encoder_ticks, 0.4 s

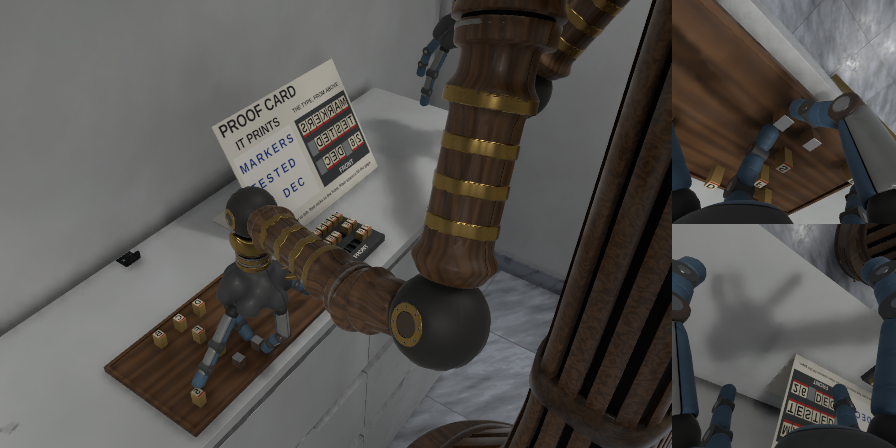R joints -51 27 83 106 -29 -108 -130, 569 -349 1122, 0 0 -100, 0 100 0, 195, tips 0 -110 179, 109 0 179, 0 109 179, -109 0 179. L joints -52 -31 46 103 19 -82 19, 380 404 930, -1 5 -100, -98 -20 0, 25, tips 0 22 179, 146 0 157, 0 -22 179, -144 0 159. Torso joints 733. Camera -300 833 1826, 58 -53 -62, -67 -74 1
1468,2360,2990,3256,1722,824,565,195,0,-110,179,109,0,179,0,109,179,-109,0,179,1456,1698,2574,3225,2262,1110,2264,25,0,22,179,146,0,157,0,-22,179,-144,0,159,733

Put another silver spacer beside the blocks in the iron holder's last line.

1468,2360,2990,3256,1722,824,565,195,0,-110,179,109,0,179,0,109,179,-109,0,179,1456,1698,2574,3226,2263,1110,2263,3,0,17,179,145,0,158,0,-16,178,-146,0,158,732
